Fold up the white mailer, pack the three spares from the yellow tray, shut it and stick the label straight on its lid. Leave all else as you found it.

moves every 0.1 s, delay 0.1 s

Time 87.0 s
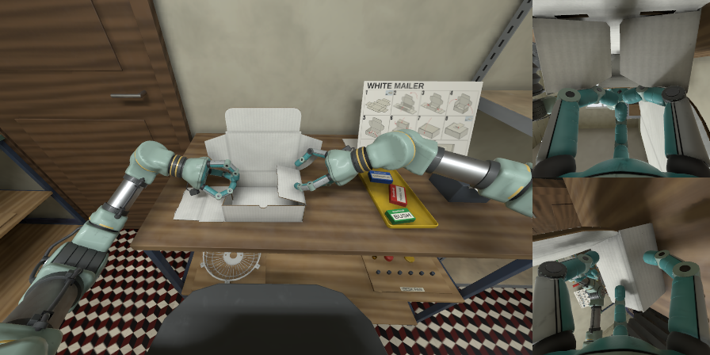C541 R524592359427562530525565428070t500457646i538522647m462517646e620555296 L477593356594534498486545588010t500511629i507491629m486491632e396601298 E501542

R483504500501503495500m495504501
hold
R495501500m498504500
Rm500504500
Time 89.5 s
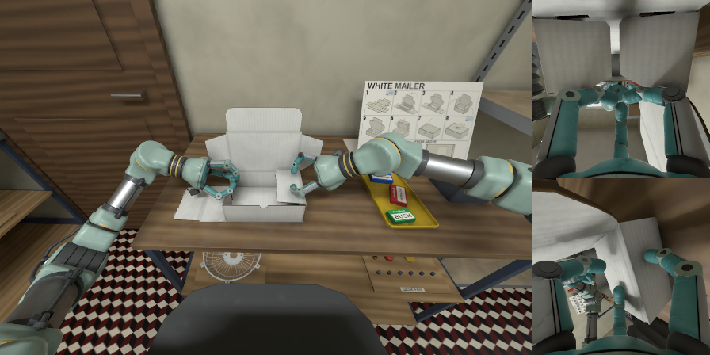C541 R519595358430564532526564428054t500468635i540521646m474511631e618555299 L477593356594534498486545588010t500511629i507491629m486491632e396601298 E501542

Rt500501500i491497499
Rt500501499i491497499
Rt500501499m504502500
hold
R499501499500499502500
R500500499500496508500
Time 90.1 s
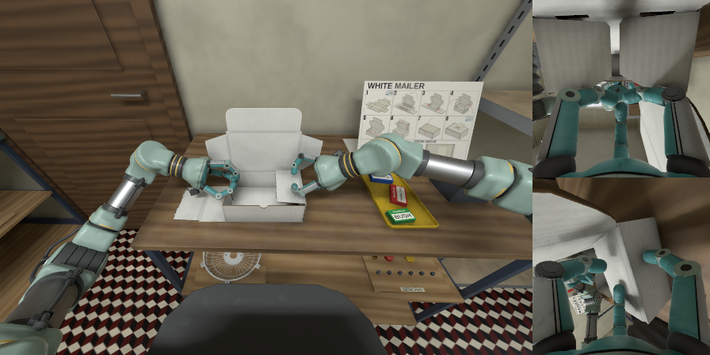C541 R520596358430564532526564428050t500470634i539520646m477510631e618555298 L477593356594534498486545588010t500511629i507491629m486491632e396601298 E501542

R502500499500493514500
R503500498500491518500
R502501499500490519500
R500505499500492517500
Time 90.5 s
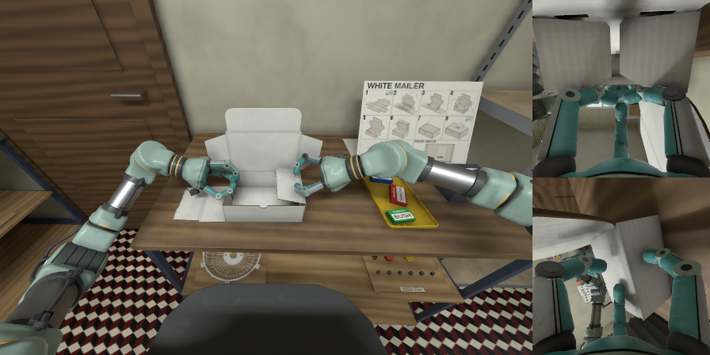C541 R521595357419552526522568430049t500470634i540520646m479509630e620563294 L477593356594534498486545588010t500511629i507491629m486491632e396601298 E501542

R498509499500494513500
R496512499
R494513498i492498500m501503500
R493511498499498503500t500502498i492499500
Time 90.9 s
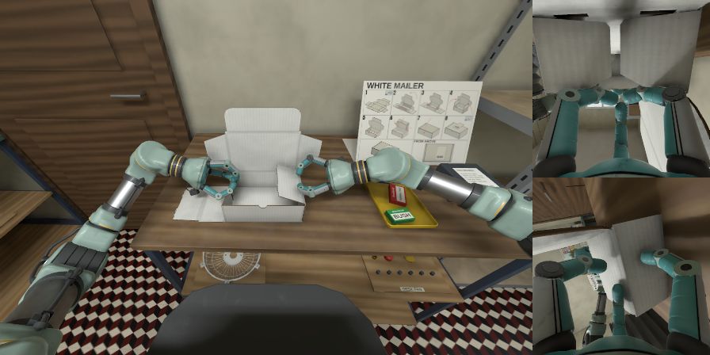C541 R522596357413544523518571432047t500470634i536517644m476506630e620569293 L477593356594534498486545588011t500511629i507491629m486491632e395601298 E501542

Rt500503498i492499500m504505500
Rt500503498i491500500m506506500
Rt500503498i490499499m507505499
R491506498i489499499m508505499
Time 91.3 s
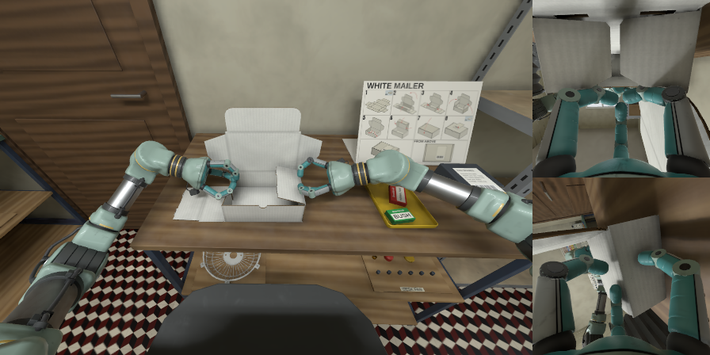C541 R522597357412543522517571431044t500473632i534515643m475505629e620570292 L477593356594534498486545588011t500511629i507491629m486491632e395601298 E501542

Rt500497501i491499488m497507503
Ri491500486m496509504
Ri490500485m495511505
Ri494501491m495513506
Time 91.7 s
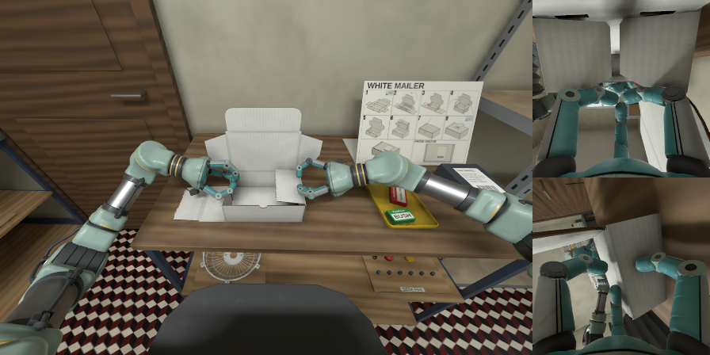C541 R521598357412542521518570431042t500470633i526514629m473506629e620571293 L477593356594534498486545588010t500511629i507491629m486491632e396601298 E501542

Ri496501496m496513506
Ri499501501m498512505
Ri502500506m501512503
Ri503500507m503511501
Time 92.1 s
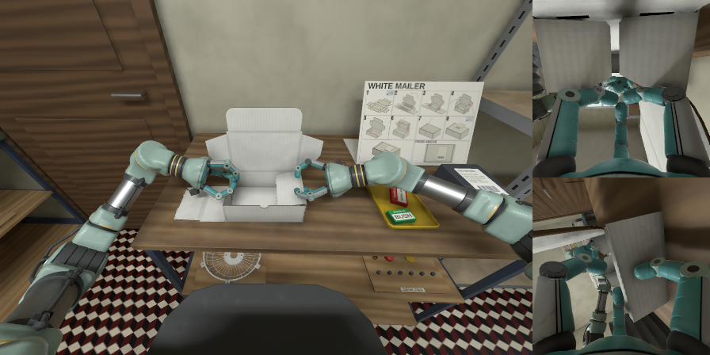C541 R521598357412542521517570431044t500470633i522515627m469513635e620571293 L477593356594534498486545588010t500511629i507491629m486491632e396601298 E501542

Ri504500507m504511500
Ri505500507m506511499
Ri506501507m507510498
Ri507501507m508509498
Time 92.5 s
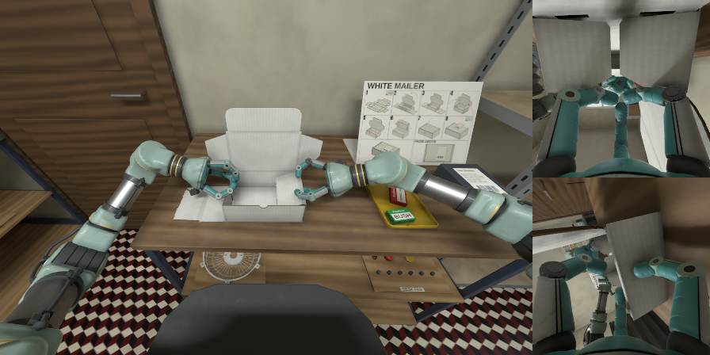C541 R521598357412542521517570431045t500470633i522515629m469517635e620571293 L477593356594534498486545588011t500511629i507491629m486491632e396601298 E501542

Ri508501507m509507497
Ri509501508
Rt500502500i508500507m506507498
R496504500501501498500t500506500i500498504m506499497
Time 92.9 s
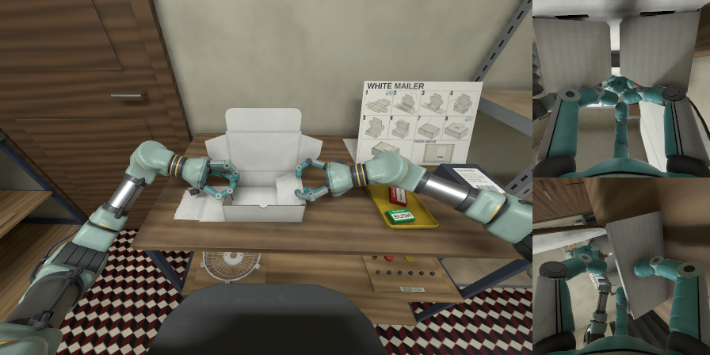C541 R521597357412542521517570431045t500470633i523515631m470518635e620571293 L477593356594534498486545588011t500511629i507491629m486491632e396601299 E501542

R495504501501502494500i498498502m505498497e499488505
R494503501501504491500t500505500i498498502m505498497
R492502501501505489500t500503500i498498502m506499498
R492503501500505490500t500503500i502501502m507500499
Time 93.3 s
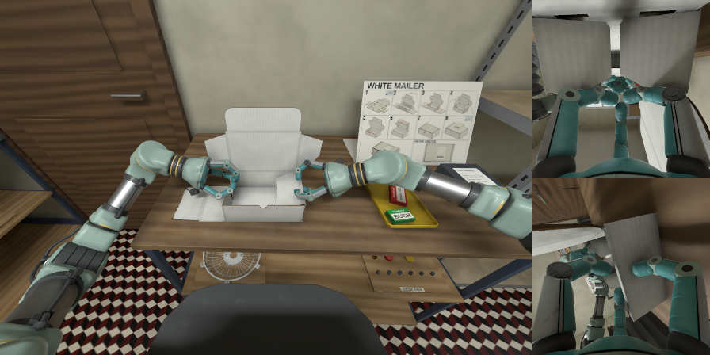C541 R521598357417550525520569430039t500477633i522513631m469514633e620565294 L477593356594534498486545588011t500511629i508491629m486491632e396601299 E501542

R493503501500503491500m503503500
R494505501500502492500t500502500m502503500
R495507500500502492500i502501502
R495508500499502491500t500502500
